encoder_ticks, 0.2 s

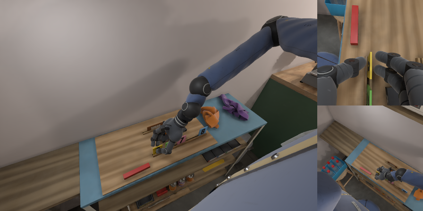R joints 82 36 -117 131 -32 -27 166, 482 53 80, 8 54 -84, 100 -3 7, 16, tips 0 -19 176, 15 19 178, -15 19 178. Torso joints 851. Camera 133 195 701, 68 -29 -68, -40 -91 -1
2980,2459,716,3543,1681,1740,3935,16,0,-19,176,15,19,178,-15,19,178,851

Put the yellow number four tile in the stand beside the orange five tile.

2969,2460,715,3536,1689,1736,3922,15,0,-20,177,15,18,179,-15,18,178,851
